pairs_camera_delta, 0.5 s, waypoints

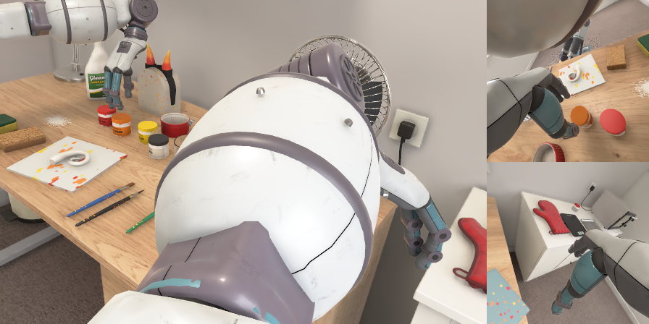R 168 116 570, -8 86 50, 100 5 8, 119, tips 21 -14 152, 30 130 154, 6 130 155. L -355 -188 1229, -8 86 50, 19 -48 86, 67, tips 21 -14 153, 30 -102 155, 6 -102 154. Camera 594, 8 -86 -50

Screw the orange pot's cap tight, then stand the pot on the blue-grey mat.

R: position x=+0 y=+0 z=+0 | L: position x=-7 y=+31 z=+17 rotation rx=+0.1 ry=-0.1 rz=+0.0 grip=-1 thumb thumb_x=+0 thumb_y=+0 thumb_z=+0 index index_x=+0 index_y=+0 index_z=+0 middle middle_x=+0 middle_y=+0 middle_z=+0
